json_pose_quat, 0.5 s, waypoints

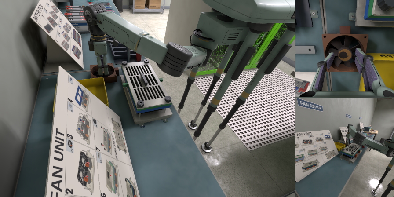R 734 -67 54, 0 0 -100, -1 100 0, 60. Base. Camera 769 623 513, -29 -65 -70, -94 31 9
{"arm": {"position": [0.734, -0.067, 0.054], "rotation": [0.002, -0.005, 1.000, 0.000], "gripper": 0.060}, "base": [0.000, 0.000, 0.000]}

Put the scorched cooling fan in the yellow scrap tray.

{"arm": {"position": [0.734, -0.067, 0.046]}}
